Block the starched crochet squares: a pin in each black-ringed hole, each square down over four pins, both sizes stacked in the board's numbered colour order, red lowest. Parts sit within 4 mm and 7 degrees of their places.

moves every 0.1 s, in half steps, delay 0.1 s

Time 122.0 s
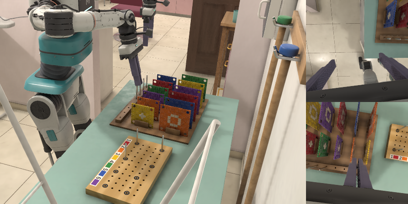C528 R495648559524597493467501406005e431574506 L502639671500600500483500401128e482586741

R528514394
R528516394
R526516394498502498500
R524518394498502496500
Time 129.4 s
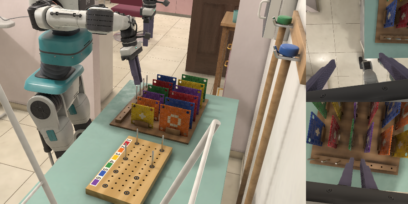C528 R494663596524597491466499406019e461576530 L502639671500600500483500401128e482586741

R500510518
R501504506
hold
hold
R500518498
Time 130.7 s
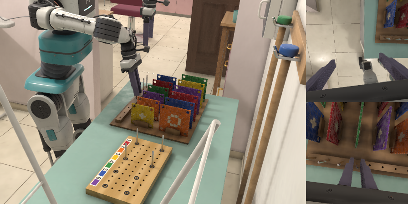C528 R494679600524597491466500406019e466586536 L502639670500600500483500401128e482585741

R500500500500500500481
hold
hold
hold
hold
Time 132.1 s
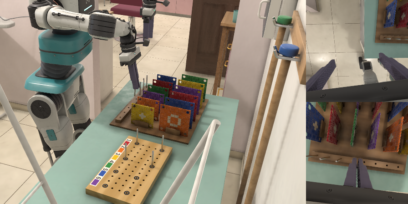C528 R491669595521598493467500406005e463581531 L502639671500600500483500401128e482585742

R457476406504500520500e420482417
R458478400504500520500e413486426
R464482398502500518500
R469484395500500516500
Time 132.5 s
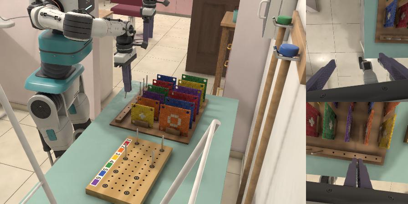C528 R482663575508600497467500406005e446577514 L502639670500600500483500401128e482585742

R475488390497500512500
R483494387497500508500
R489498389495500505500
R493500388494500501500
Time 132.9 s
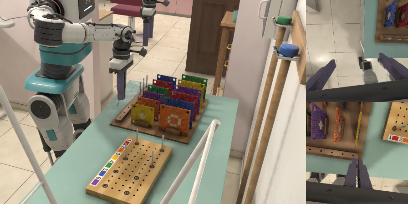C528 R477661548500600496467496406005e422580502 L502639670500600500483500401128e482585742

R497502388494500497500e429508482
R499504387493498495500
R499504387491498495500
R497502386491500495500
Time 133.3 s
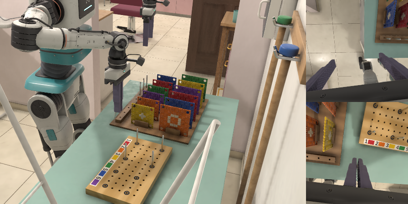C528 R476662527502600493468494406005e410582499 L502639670500600500483500401128e482585742

R495498386493500493500
R493498388493500493500
R495500388493500491500
R499502389495500491500
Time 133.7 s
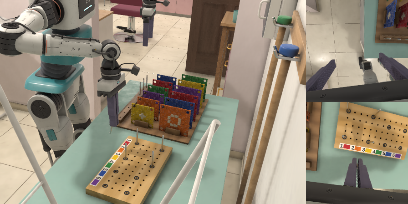C528 R475662502507599488467491406005e398585498 L502639670500600500483500401128e482585742

R507508390499500488500
R518516395502500484500
R525528408504500481500
R530536426506500483500
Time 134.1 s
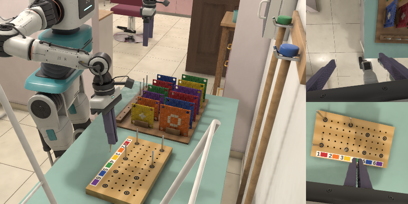C528 R477664479517598489467495406005e392587498 L502639671500600500483500401128e482585742

R523538455503500488500
R512536482
R504522498500500498500
hold
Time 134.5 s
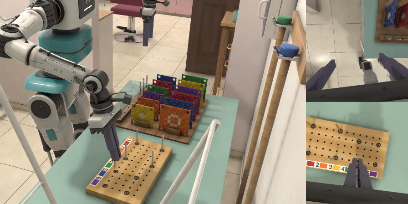C528 R481672470524597491467500406005e395587498 L502639671500600500483500401128e482585742

R502500502
hold
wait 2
R502508502
R506518501
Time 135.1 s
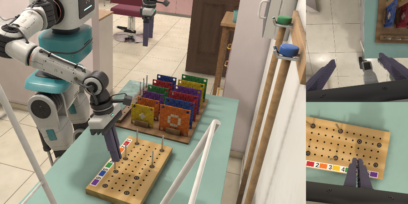C528 R481673470524597491467500406005e396587498 L502639671500600500483500401128e482585742

R504520500
R502516498
R500508500
hold
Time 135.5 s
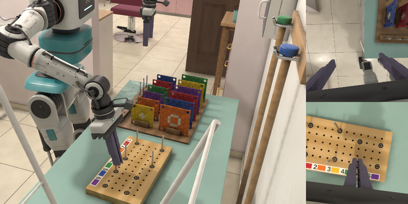C528 R482676470524597491467500406005e398587498 L502639670500600500483500401128e482585742

hold
hold
hold
R500512500
R500522500500500500514
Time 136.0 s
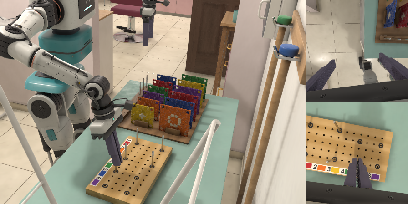C528 R482677470524597491467500406005e398588498 L502639671500600500483500401128e482585742

R500518500
hold
hold
hold
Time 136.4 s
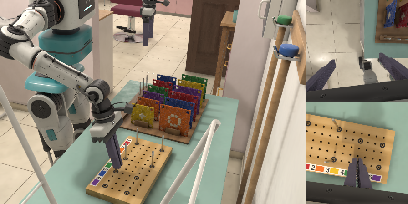C528 R482680470524597491467500406013e399588498 L502639671500600500483500401128e482585742

hold
R500500500
hold
hold
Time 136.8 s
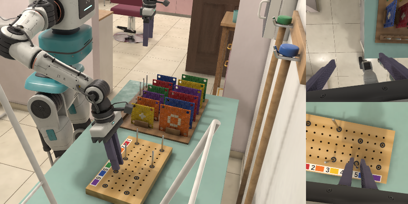C528 R482680470524597491467500406019e399588498 L502639671500600500483500401128e482585742

R500478500 L488500518
R500454500 L472500538
R500436502 L457500559
R501432506 L448500573
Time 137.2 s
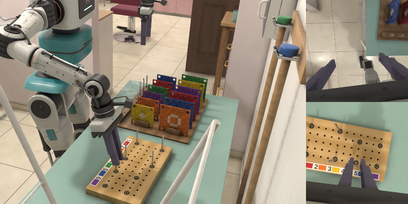C528 R482673470524597491467500406019e397587498 L498639676500600500483500401128e479585745

R503450526 L443500579
R506472554 L439500584
R507486580 L438500586
R510488598 L438500586
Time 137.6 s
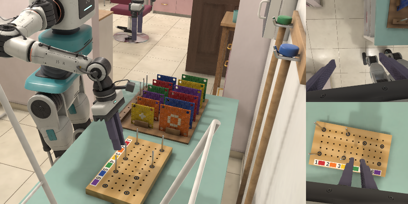C528 R483664478524597491467500406019e394587498 L486639694500600500483500401128e461586761

R511490607 L443500579
R511492609 L450500570
R513492611 L462500553
R511492609 L474500537
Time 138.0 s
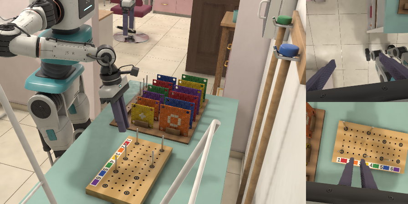C528 R485661505524597491466499406019e396587498 L473639711500600500483500401128e430585772

R513492609e538490501 L488500520
R511494609e551486502 Le496504500
R513496609e559486503
R511496609e569488508
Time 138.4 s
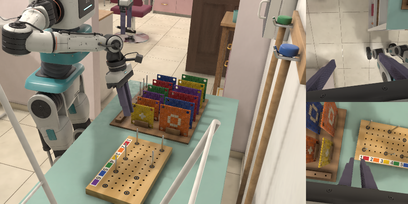C528 R488660525524597491467499406019e403585498 L471639713500600500483500402128e426585772

R511496609e578486513
R511498609e585486520
R511500609
R511500609
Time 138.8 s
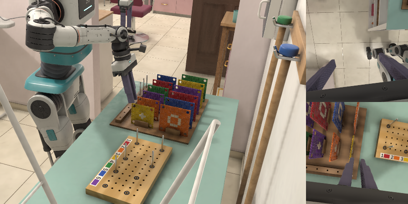C528 R490659549524597491466499406019e420582501 L471639713500600500483500401128e427586772

R509500612
R509502612
R511504609e594494561
R511506609e591496572
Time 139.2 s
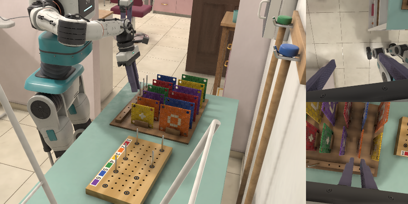C528 R492660573524597491467499406019e442581511 L472639713500600500483500401128e427586772

R511508609e586502582
R513512607e577506586
R514514601
R515516591
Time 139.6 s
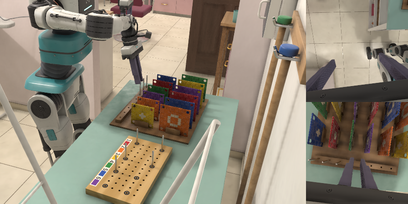C528 R495662597524597491466499406019e461580529 L471639713500600500483500401128e427585772

R512516567
R509512543
R505506522
hold
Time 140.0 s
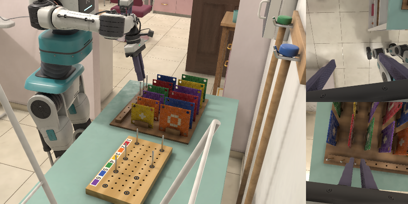C528 R497665610524597491466499406019e469584543 L472639713500600500483500401128e427586772

hold
hold
R502518498
R502536498
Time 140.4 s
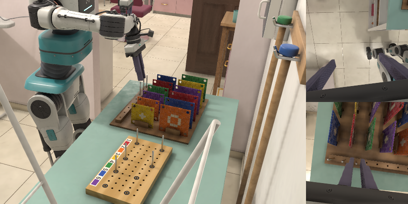C528 R497666610524597491467500406019e470585543 L471639713500600500483500401128e427586772

R500552500e503522508
R500556502
R500548500
R500534498
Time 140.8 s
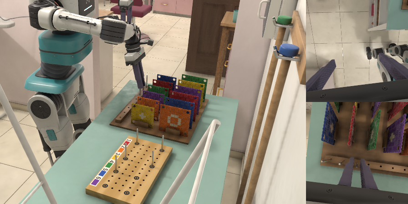C528 R498676610524597491467500406019e470589545 L471639713500600500483500401128e427586772

R500516500
R500506500
hold
R500500500500500500481
hold
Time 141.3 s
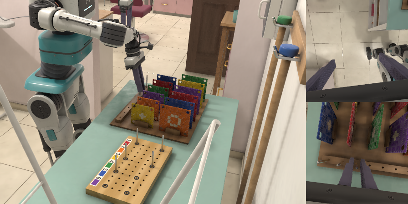C528 R498679610524597491467500406019e470592545 L472639713500600500483500401128e427586772

hold
hold
hold
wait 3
R500478500
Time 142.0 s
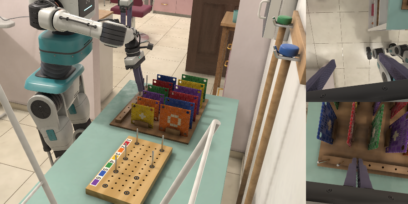C528 R498679610524597491467500406005e470592545 L471639713500600500483500401128e427586772

R500456498
R495452489500500502500
R485458476501500506500
R472466453503500512500e472474447
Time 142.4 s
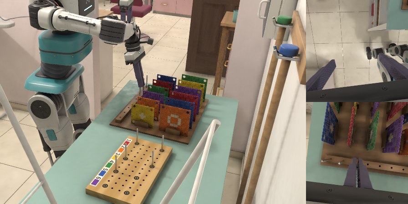C528 R497672609524597491467500406005e469588543 L471639713500600500483500401128e427586772

R461472428504500516500e455478425
R455478413504500518500e442486416
R455480407502500518500e434486417
R458484402502500516500e427488424
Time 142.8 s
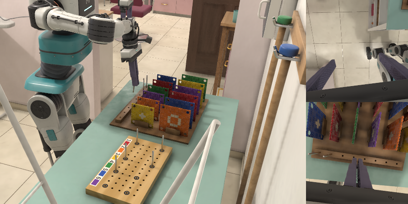C528 R490666595514599495467500406005e460584528 L471639713500600500483500401128e427586772

R464486400500500516500e421492427
R470488397500500514500e418496435
R473490394497500510500e419496445
R477496394497500506500
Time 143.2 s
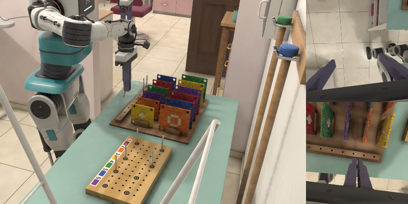C528 R481662573503600496467497406005e443582512 L472639713500600500483500401128e427586772

R479498394497500506500
R483498391496500504500
R487498393496500500500
R489500393494500499500
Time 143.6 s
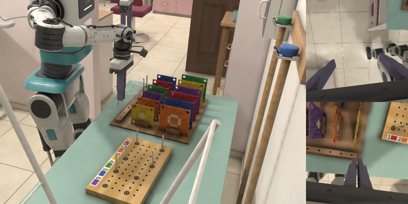C528 R477661550499600495468495406005e424583502 L471639713500600500483500401128e427585772

R491502392494500499500
R491502392494500497500
R489500393495500495500
R487498391495500495500
